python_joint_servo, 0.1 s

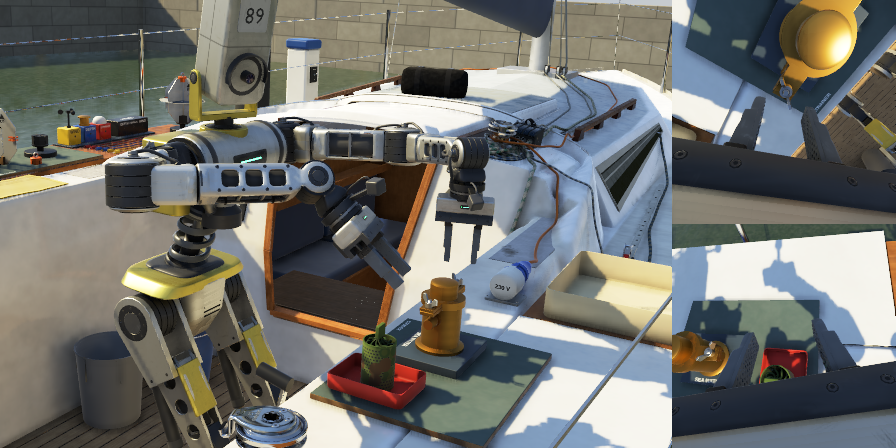R joints 107 58 -102 107 -113 51 45, 574 -222 1038, 72 19 -67, 26 -97 0, 60. L joints 94 12 -84 55 -91 98 -27, 567 84 988, 0 0 -100, -94 -34 0, 41. Torso joints 379. Base. Camera 1106 -1401 1485, -47 84 -27, 87 50 5
right.servo_j([1.863, 1.011, -1.784, 1.874, -1.969, 0.897, 0.785])
right.gripper.move(0.060)
left.servo_j([1.642, 0.209, -1.458, 0.956, -1.585, 1.713, -0.479])
left.gripper.move(0.041)
torso.move(0.379)
base.move(0.000, 0.000, 0.000)

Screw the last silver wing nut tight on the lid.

right.servo_j([1.863, 1.009, -1.784, 1.874, -1.970, 0.898, 0.786])
left.servo_j([1.644, 0.373, -1.389, 1.127, -1.556, 1.648, -0.299])
left.gripper.move(0.046)
